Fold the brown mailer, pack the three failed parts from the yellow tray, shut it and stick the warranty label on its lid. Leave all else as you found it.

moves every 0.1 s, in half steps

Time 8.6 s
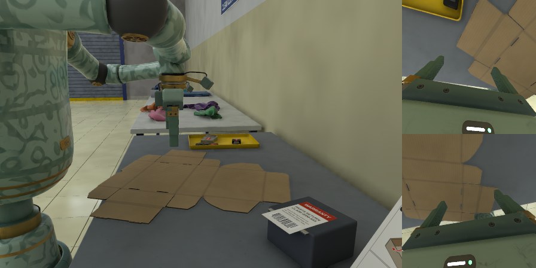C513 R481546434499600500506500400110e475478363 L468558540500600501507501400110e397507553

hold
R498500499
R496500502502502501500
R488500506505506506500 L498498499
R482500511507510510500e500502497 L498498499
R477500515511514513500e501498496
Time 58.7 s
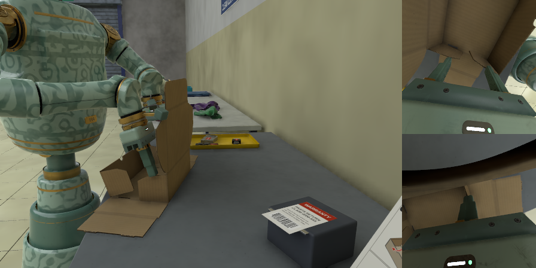C513 R468567430531595494481500402000e394512389 L466565494512599500401512508078e462526565

L530530497503500506500
L514528500502500514500
L504528502502500514500
L500528502501500510500
L496524502503500506500
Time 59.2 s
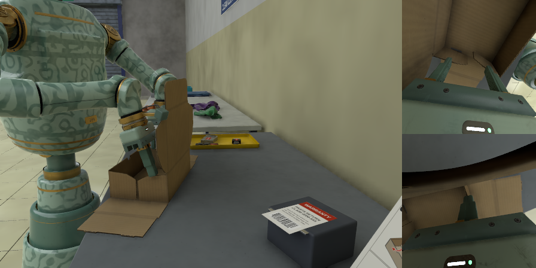C513 R468567430530595494481500402000e394512389 L471568494500600500400500507077e462526564

hold
hold
R486490483501500506500
R466474464502500514500
R459484440504500518500
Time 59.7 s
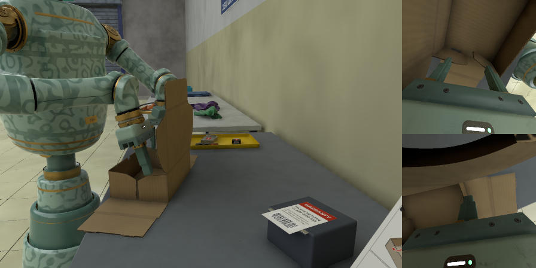C513 R465565426526596495481499402000e392509386 L471568494500600501400500507077e462526564

R459512422504498520500
R464532413502496518500
R468538413502496516500
R468540413504496516500
R469542415502496516500
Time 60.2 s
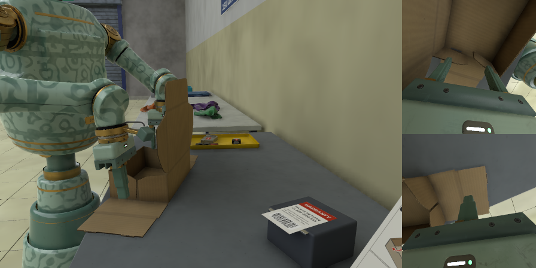C513 R454572403510599498485500401000e382505380 L471568494500600501400500507077e462526564

R471542421502496514500
R474540430501498512500
R483540452501498510500
R491538477
R498528496
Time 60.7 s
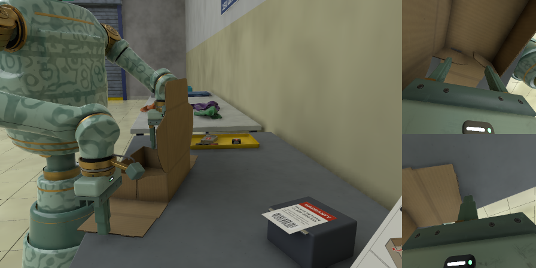C513 R448584388500600500487500401000e380507381 L471568494500600501400500507077e462526564

R501514506498500500500
R503508508
R503508510
R504506516
R506502521
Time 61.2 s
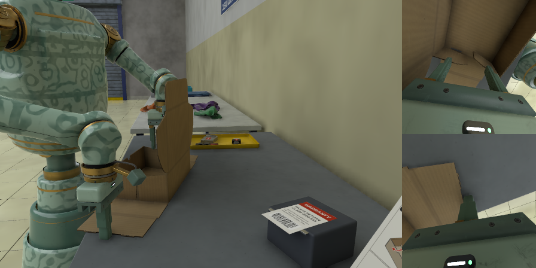C513 R449587390500600499487499401000e381508382 L471568494500600501400500507077e462526564

R504502516
R503502512
hold
hold
R503496510502500484500
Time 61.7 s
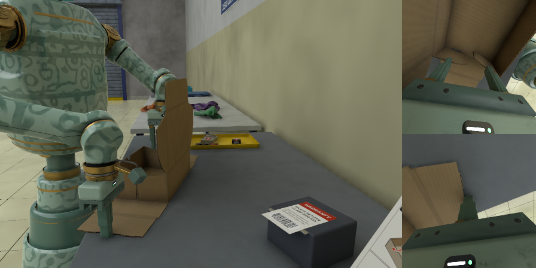C513 R449586391501600498487498401000e381508382 L471568493500600501400500507077e462526563

R503488508505500469500
R503482508510500463500
R503478512514500464500
R504472514518502466500
R506466517523504469500
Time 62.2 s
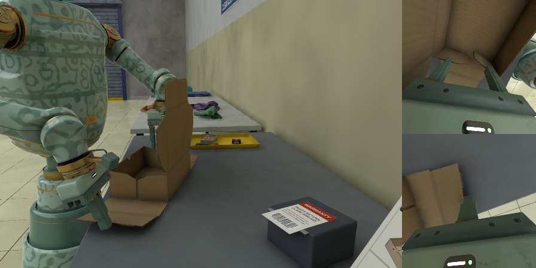C513 R449581392533594508486513402000e366503378 L470568493500600501400500507077e462526564

R506456521530506481500
R505446526535506490500
R508438533538506494500
R509432543538504498510
R512430555533498504500
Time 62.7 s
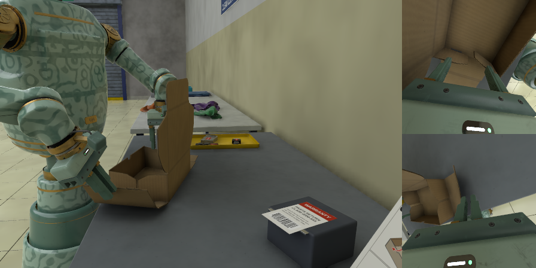C513 R450564400540585534483544412009e359496375 L471568493501600501400501507078e462526564

R515438567525492509536
R516464569513490513500
R513492567504490516540
R515514563500492516535
R514526559498492516511
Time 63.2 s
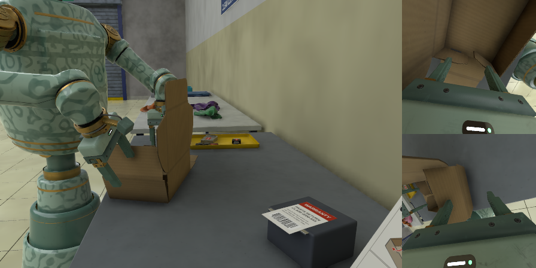C513 R454560418526586544484549414085e369500376 L470568493501600501400500507077e462526563

R513528561498492516500
R513526565498492516487
R513528563500490516500
R512530555502492516476
R509520545501496510500
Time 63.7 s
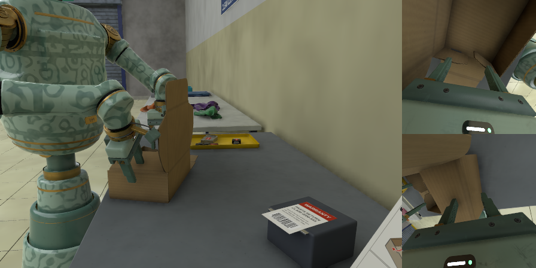C513 R457567434509588546483547413053e384508382 L471568493501600501400501507077e462526563

R507508525
R504500514
R503500506
hold
hold
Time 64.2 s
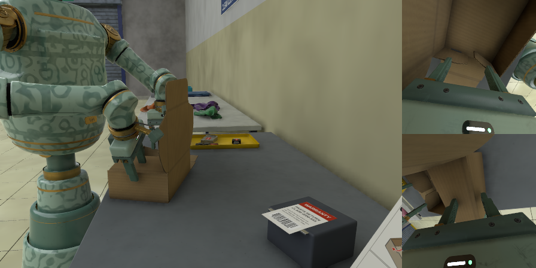C513 R458567437509589546483547413054e387509384 L471568493501600501400501507077e462526563

R506508499485500494497
R510516499472500485494
R512520499468502483500
R514522496466504484496
R515528492464506482500
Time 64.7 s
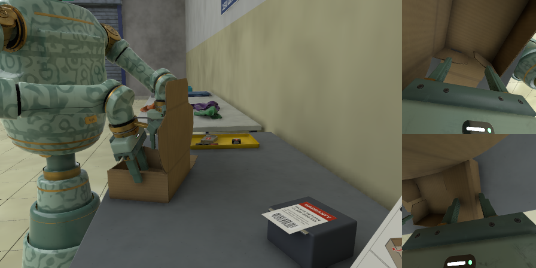C513 R460571436521595521486525404044e388510385 L471568493501600501400501507078e462526563

R519532490466508482492
R519540490468508483500
R519544490470508483497
R519542490476506483500
R519534490482504484488
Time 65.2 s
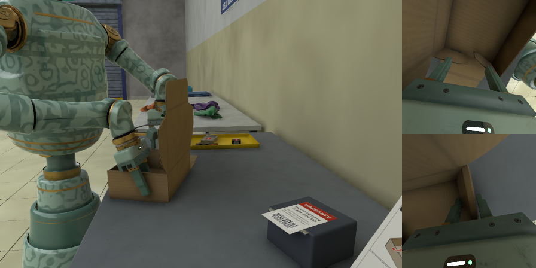C513 R465581434537593495482502402028e390517390 L471568493501600501400501507078e462526563

R511522487485502492500
R504518481484500500490
R501518476484502504490
R501516472484502504490 L494522505502502502500
R501516472
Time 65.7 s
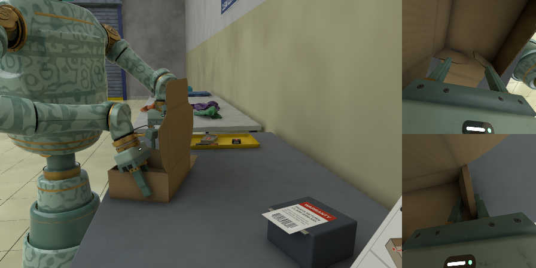C513 R465581434540591490482497402026e390519391 L470568493500600500400500507078e462526564

R501516472484502504500
hold
R501518476488502503490
R502516480490502503490
R500516482490502505490
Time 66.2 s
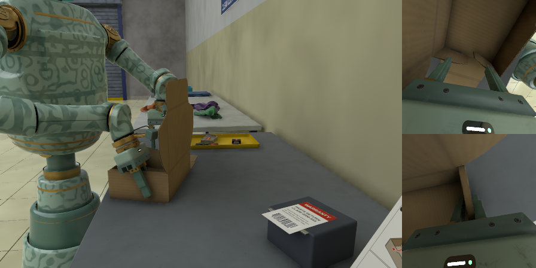C513 R465582432540591487482494402017e390519392 L470568494500600500400500507078e462526564

R500514486492502505490
R501510490494502503493
hold
R501510492494502503497
R501512492496502500500
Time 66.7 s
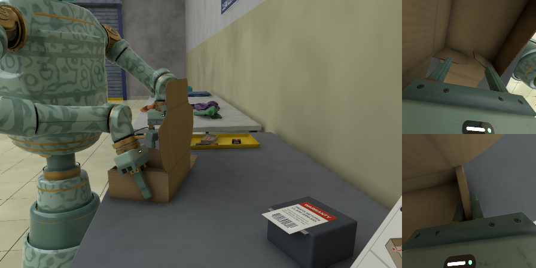C513 R465583431539591487481494402013e390519392 L471568494501600500400500507078e462526564

R501516494
R499520494498500502507
R499524494
R499528494
R501532494
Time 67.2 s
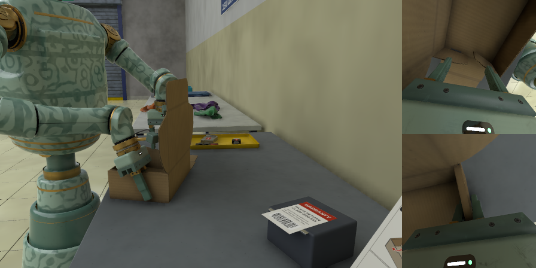C513 R465584431538592487481494402014e390519392 L471568494501600500400501507078e462526564

hold
hold
hold
R504518496504500496490 L496498515502508502488
R504510500509500493500 L497478530502510502465
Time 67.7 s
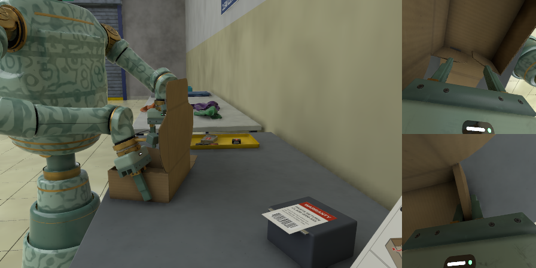C513 R465584432537592490480498402010e390519392 L470567496500600501400500510055e462526565

R504508498507498493494 L501478546502486500500
R504508496501498494495 L501492560502458500476e500488558
R504508496497498494495 L503504568502444500500e491496567
R504508496495498494495 L504508570500440500488e488494570
L506514570500438500500e484494570
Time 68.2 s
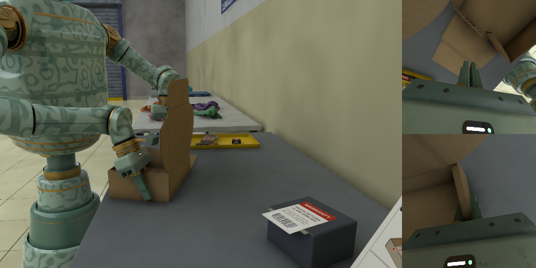C513 R465584432537592492481500402009e389519391 L471566513500600501406501466004e462523581

L509520567500436500495e479496567
L515526563502438500500e476498561
R504508496 L519532562502438500500
L521536562500438500500
L523538560500438500500
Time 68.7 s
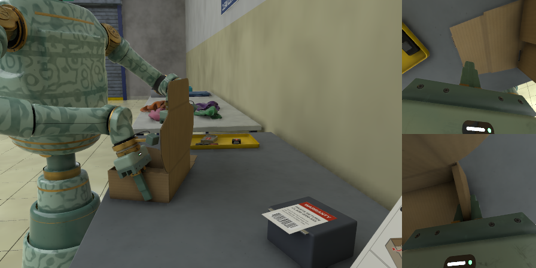C513 R465584432538592492481500402009e389519391 L475574531500600501442501418000e455522598

L522540554500442500500
L519540546500448500500
L513538531500464500500
L506536513500480500500
L502526502500490500500
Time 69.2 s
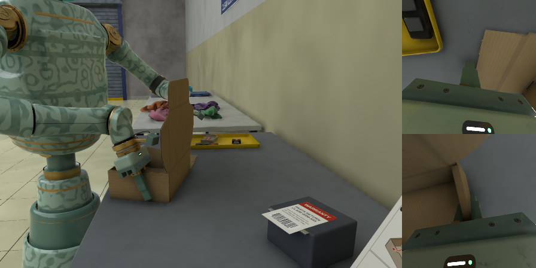C513 R465584432538592492481500402009e389519391 L479585540500600501475501403000e449522605

L499516492
L499510490
L499508490
L498506484
L495504476
